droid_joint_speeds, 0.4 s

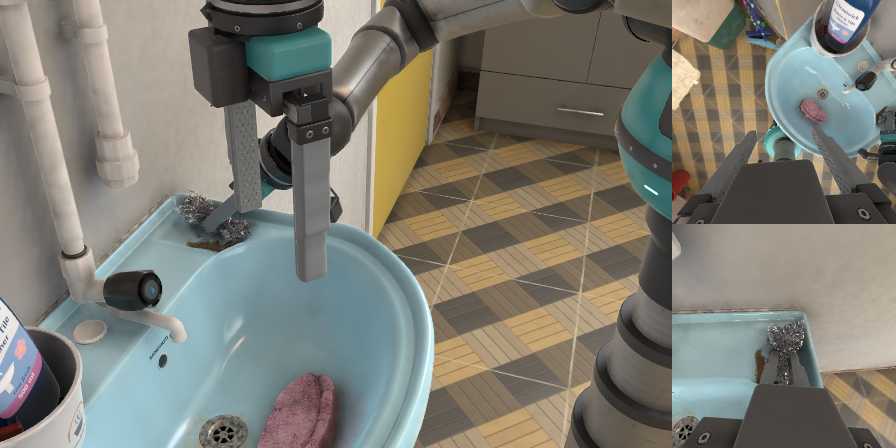R joints 4 66 -26 119 16 -90 98, 361 -430 845, 36 -58 -74, -85 -52 -1, 14. L joints 111 4 -95 61 -70 97 -123, 461 -38 1099, 0 0 -100, 0 -100 0, 80. Torso joints 241. Camera 628 317 1365, -42 -71 -56, -86 51 0

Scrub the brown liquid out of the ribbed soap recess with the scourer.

[0.36, -0.27, 0.13, -0.45, 0.29, -0.31, -0.05, 0.88, 0.00, 0.00, 0.00, -0.01, 0.00, 0.00, 0.00, 0.00, 0.000]
